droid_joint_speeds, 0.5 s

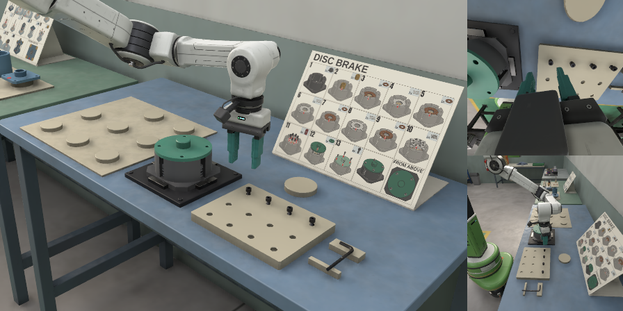R joints -7 56 82 89 -56 -97 -94, 677 -328 99, -1 0 -100, 28 -96 -1, 46. Torso joints 565. Base. Camera -156 -1061 641, 66 61 -43, 69 -73 3

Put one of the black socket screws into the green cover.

[0.07, -0.09, 0.00, -0.17, 0.10, 0.11, -0.02, 0.51, 0.000, 0.000, 0.000, 0.000]
